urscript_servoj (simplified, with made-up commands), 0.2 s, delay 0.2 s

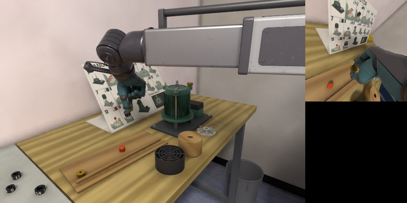R joints -14 90 167 -36 -84 83, 735 65 963, 0 1 -100, 40 -92 -1, 3, tips 15 31 122, 16 64 122, 7 33 70, -8 29 64, -17 31 56. Torso joints 667. Base. Camera 296 500 1194, 58 -74 -33, -80 -60 -4
servoj([-0.2476, 1.5660, 0.167, -0.6325, -1.4674, 1.4416])
rq_move(248)
set_thumb([0.015, 0.031, 0.122])
set_index([0.016, 0.064, 0.122])
set_middle([0.007, 0.033, 0.070])
set_ring([-0.008, 0.029, 0.064])
set_little([-0.017, 0.031, 0.056])
set_torso([0.667])
set_base([0.000, 0.000, 0.0000])

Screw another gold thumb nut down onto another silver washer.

servoj([-0.1005, 1.6260, 0.150, -0.6148, -1.4312, 1.2873])
rq_move(255)
set_thumb([0.016, 0.043, 0.117])
set_index([0.017, 0.052, 0.119])
set_middle([0.007, 0.032, 0.070])
set_ring([-0.008, 0.029, 0.063])
set_little([-0.017, 0.031, 0.057])
set_base([0.000, 0.000, 0.0004])
